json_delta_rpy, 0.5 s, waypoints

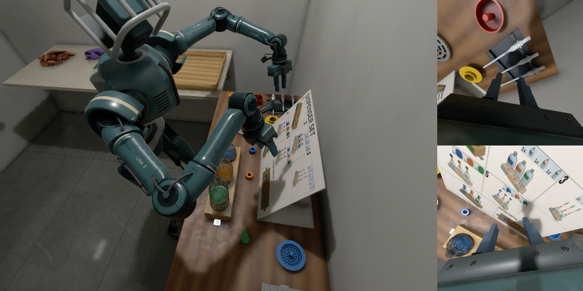R 507 -156 1053, 42 6 -91, 69 -67 27, 52. L 564 319 966, 19 -20 -96, 73 69 0, 33. Base. Camera 458 -644 1624, -15 64 -76, 98 17 -5

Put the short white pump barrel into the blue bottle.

{"right": {"position": {"x": 0.0, "y": 0.0, "z": -0.1}}, "left": {"position": {"x": 19.9, "y": 56.5, "z": -31.7}, "rotation": {"roll": -4.4, "pitch": -4.0, "yaw": -33.3}}, "base": {"forward": 0.1, "left": -0.1, "turn_left": 0.0}}
